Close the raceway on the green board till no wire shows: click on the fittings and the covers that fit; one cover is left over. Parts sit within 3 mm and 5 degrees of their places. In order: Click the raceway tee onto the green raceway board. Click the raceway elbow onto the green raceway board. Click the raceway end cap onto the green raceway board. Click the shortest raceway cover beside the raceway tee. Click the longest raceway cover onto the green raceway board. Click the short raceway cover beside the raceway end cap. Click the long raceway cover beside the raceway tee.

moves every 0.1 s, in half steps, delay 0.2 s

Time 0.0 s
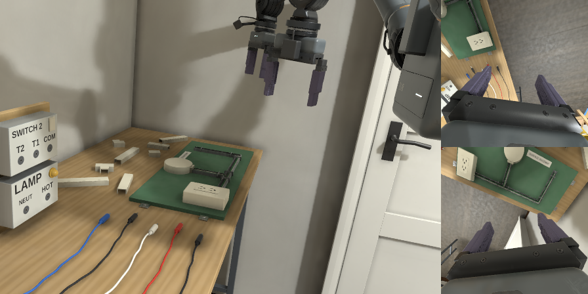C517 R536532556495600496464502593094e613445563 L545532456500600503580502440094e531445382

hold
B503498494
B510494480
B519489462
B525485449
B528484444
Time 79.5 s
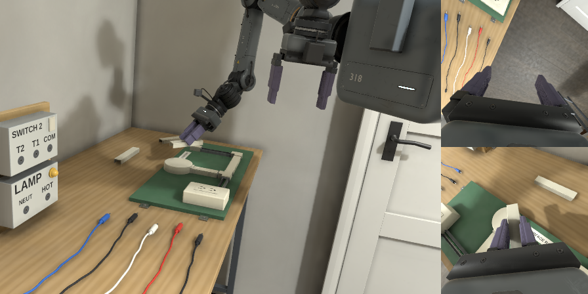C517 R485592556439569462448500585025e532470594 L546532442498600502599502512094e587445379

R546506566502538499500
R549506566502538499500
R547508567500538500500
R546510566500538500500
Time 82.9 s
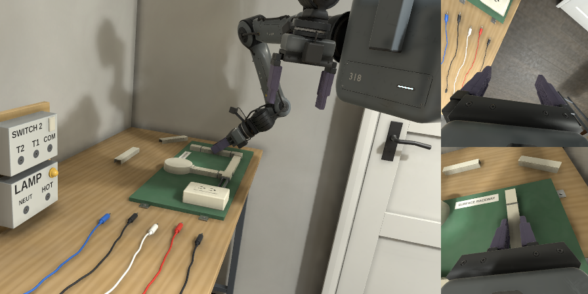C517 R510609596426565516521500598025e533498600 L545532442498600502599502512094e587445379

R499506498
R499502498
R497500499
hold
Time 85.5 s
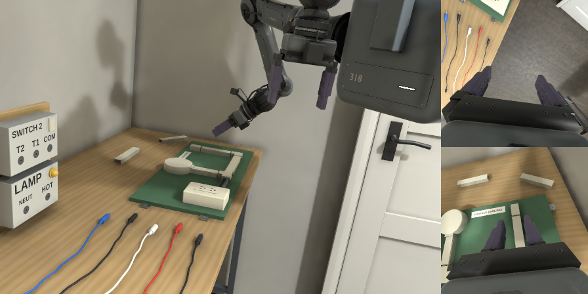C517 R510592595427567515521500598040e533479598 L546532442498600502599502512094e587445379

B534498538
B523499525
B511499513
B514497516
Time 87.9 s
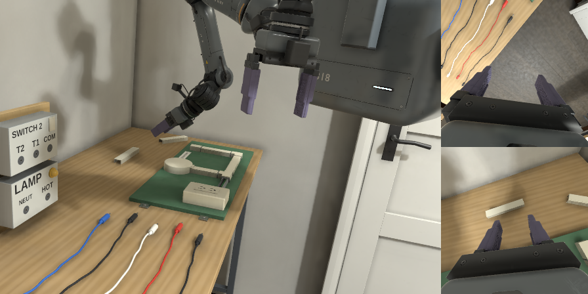C517 R461589567431568526536501593056e483470559 L530532412497600501594502534094e585445361

R504502545498538497500
R506502543498538497500
R504500545499538498500
R506502543499538498500
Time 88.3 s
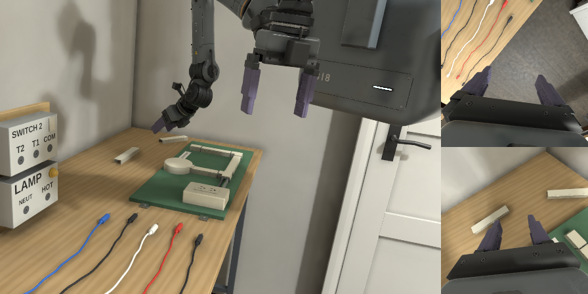C517 R461590578444569545564501577056e486463558 L530532412497600501594502534094e585445361

R506504543498538497500
R506504543498540497500
R508504542501540497500
R507504541501538497500
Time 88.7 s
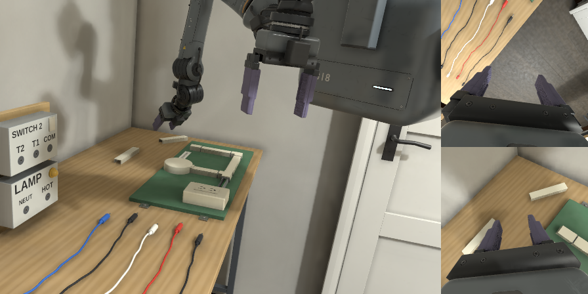C517 R462590588460570558583501556056e490462561 L530532412497600501594502534094e585445361

R507504541499538498500
R507504541499538498500
R507506541499538498500
R506506539497538499500
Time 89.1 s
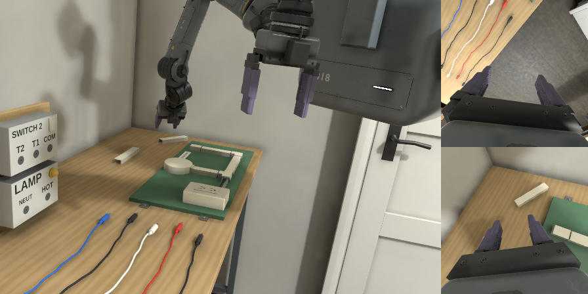C517 R463591597479571567596500529056e490466563 L530532412497600501594502534094e585445361

R506506539497538499500
R506506539499538498500
R506508536500538500500
R505508535498538501500
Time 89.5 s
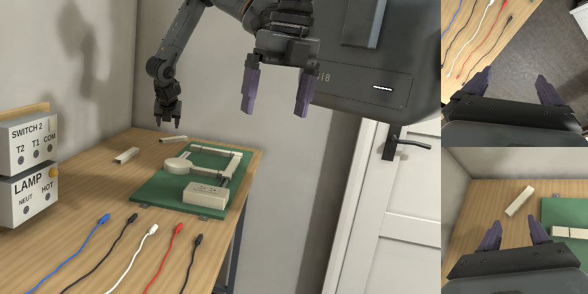C517 R465592606500572569600500500056e489470564 L530532412497600501594502534094e585445361

R504508536498536501500
R505508537498536501500
R506510536497538499500
R505510535499538498500
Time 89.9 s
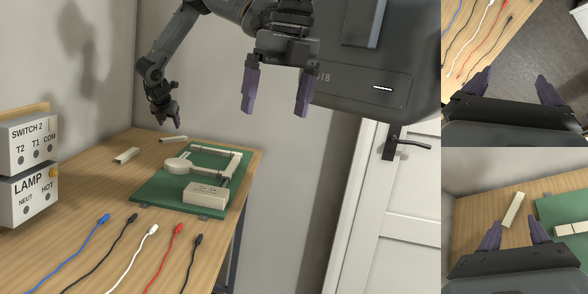C517 R466594614519573565596500472056e486476564 L530532412497600501594502534094e585445361

R502512534500536500500
R502516534498536501500
R504520536498536501500
R504524533498534501500
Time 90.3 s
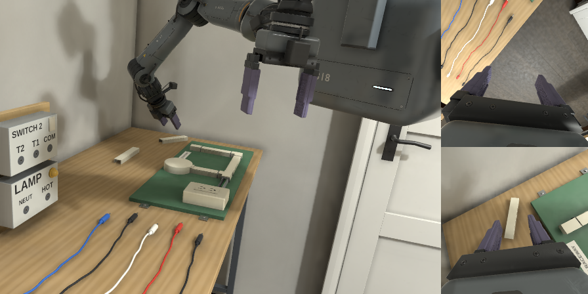C517 R467597622537574556584500446056e483486564 L530532412497600501594502534094e585445361

R502528522500526500500
R500528514501516502500
R500518507501508502500
hold
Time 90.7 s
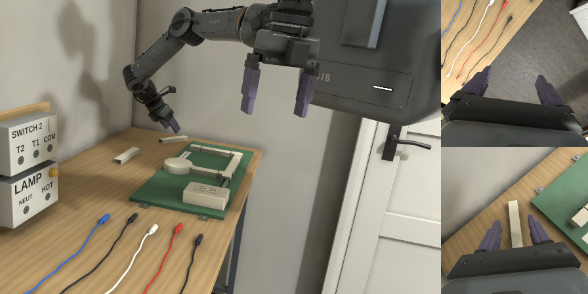C517 R467602627548575546569499428056e480501561 L530532412497600501594502534094e585445361

hold
R500500500
R501502502500500500484
R505508504
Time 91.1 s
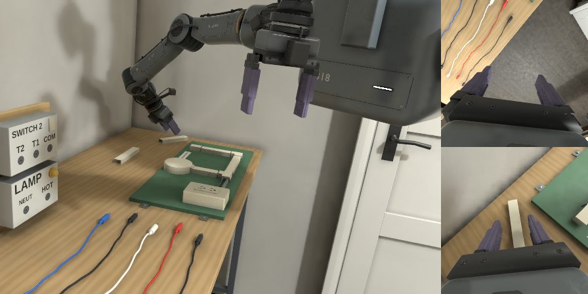C517 R467604628549575545568500426056e479506560 L530532412497600501594502534094e585445361

R510518508
R512526511
R512530511
R509526506
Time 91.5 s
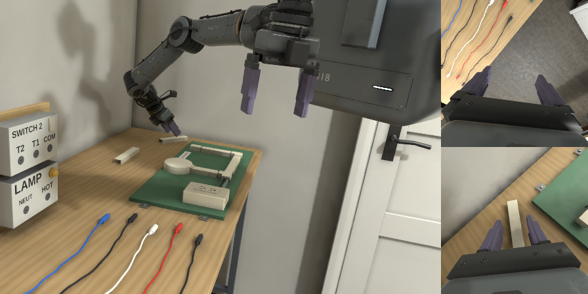C517 R469606629549575545568500426043e479507559 L530532412497600501594502534094e585445361

R506518506
R501512502
R498506501500500500480
R498504501
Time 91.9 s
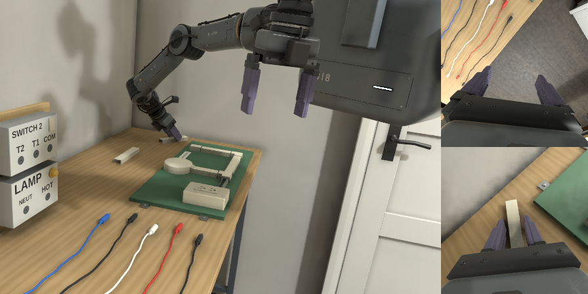C517 R471611631549575545568500426040e480513559 L530532412497600501594502534094e585445361

R500504500
hold
hold
hold
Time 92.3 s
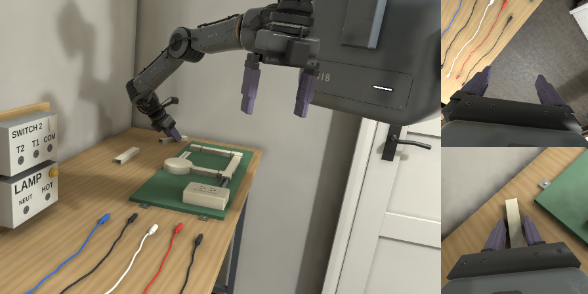C517 R470612631549575545568500426039e480515558 L530532412497600501594502534094e585445361

hold
hold
R500500500500500500492
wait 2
R500482500
R500460500
R498432501
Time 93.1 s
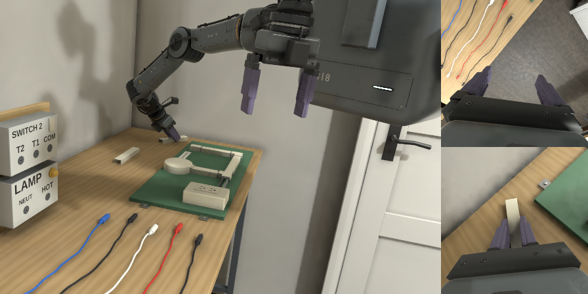C517 R471612631549575545568500426025e480515558 L530532412497600501594502534094e585445361

R500416500
R500426500
R500450500
R502476499
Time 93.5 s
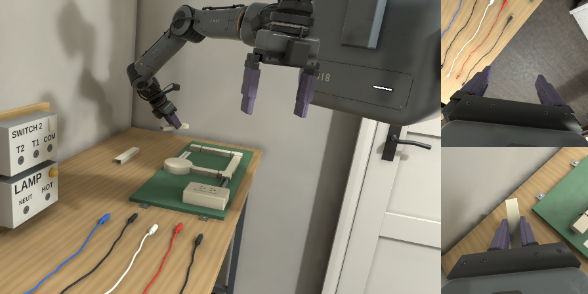C517 R470597631549575545568500426025e480499561 L530532413497600501594502534094e585445361

hold
hold
hold
hold
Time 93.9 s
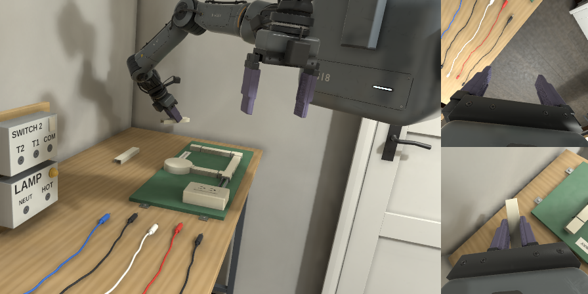C517 R470592631549575545568500426025e481493562 L530532412497600501594502534094e585445361

hold
B504505499
B512513499
B522522498
B530530498
B536537497
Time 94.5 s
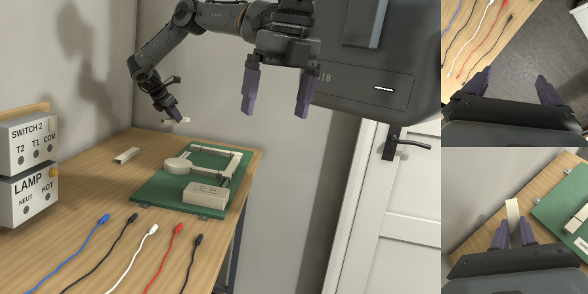C517 R471592629549575545567500426025e481493559 L530532410497600502594502534094e584445357

B540542497
B543544496
B544544496
B543543497
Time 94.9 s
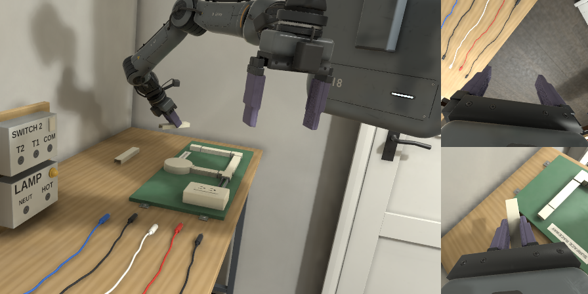C517 R472592607549575544567500426025e482493538 L530532388497600501594502533094e584445336

B539540497
B534536497
B528529498
B520520498
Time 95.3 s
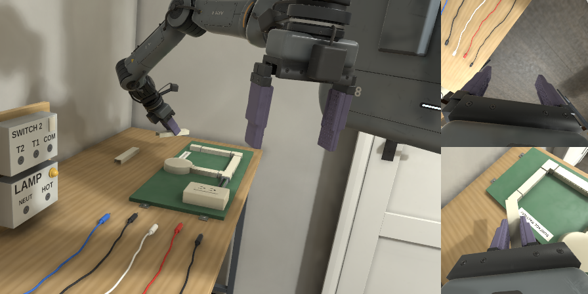C517 R474592581550575544566500425025e483493513 L529532362497600501595502532094e582445309

B511511499
hold
hold
hold
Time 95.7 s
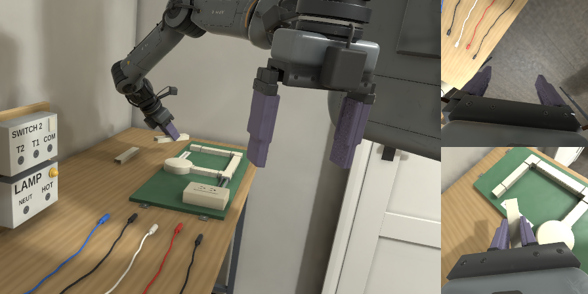C517 R474592568550575543566500425025e483493500 L529532348497600501595502532094e582445295

hold
hold
hold
R510492489500496500500
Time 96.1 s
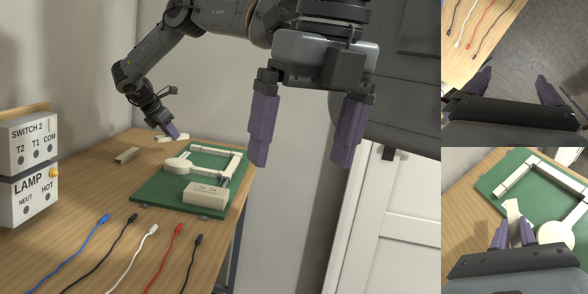C517 R474592569550575543566500425025e483493500 L529532349497600501595502532094e582445296

R523486476500490500500
R542486457502484499500
R558492438502478499500e532420510
R566496425501472497500e537428510
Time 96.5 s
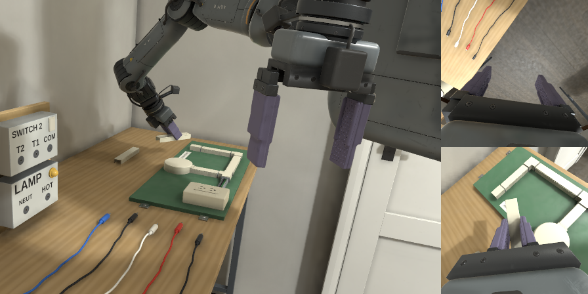C517 R477591566548575546569500427025e485487501 L529532349497600501595502532094e582445296

R570500420501472497500
R572504419501472497500
R572506419501472497500
R569510419502472499500
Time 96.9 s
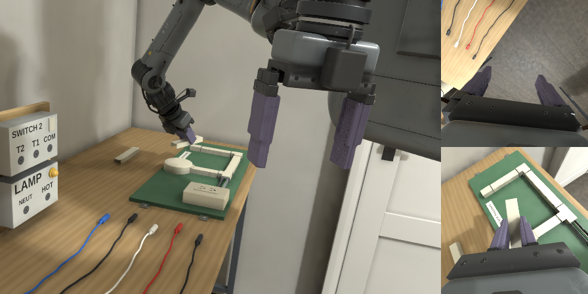C517 R488589553541573554580500440025e492471502 L529532349497600501595502532094e582445296

R568514420502472499500
R566518418501472497500
R563524420501474497500
R551536430502478499500
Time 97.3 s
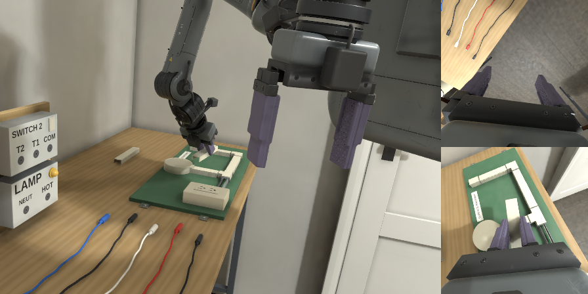C517 R506592533526572564592500461025e492468502 L529532349497600501595502532094e582445296

R536544442502484499500
R518540461502492499500
R504530481
R498516494
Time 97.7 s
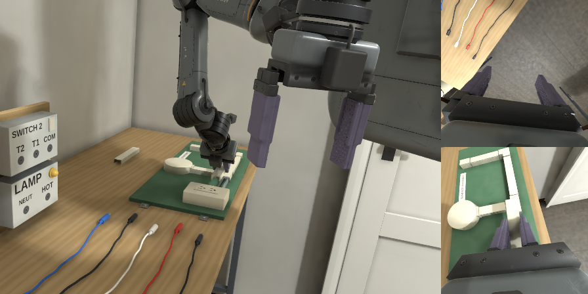C517 R517599517516571568597500477025e485485501 L529532349497600501595502532094e582445296

R499506498500498500500
R500500500
R501498502500500500500
R501500502
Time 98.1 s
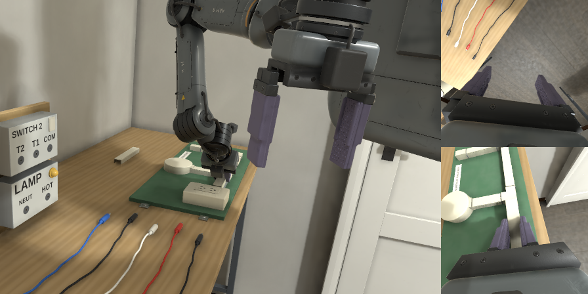C517 R517603515515571569598500479025e484492500 L529532349497600501595502532094e582445296

R501506502
R502512499
R500512496
R498508494
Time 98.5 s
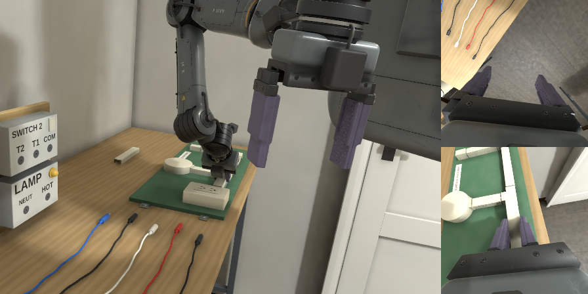C517 R518604515515571569598500479025e484492500 L529532349497600501595502532094e582445295

R500508496496502500500
R499512498492502503500
R499516498492500503500
R500516500
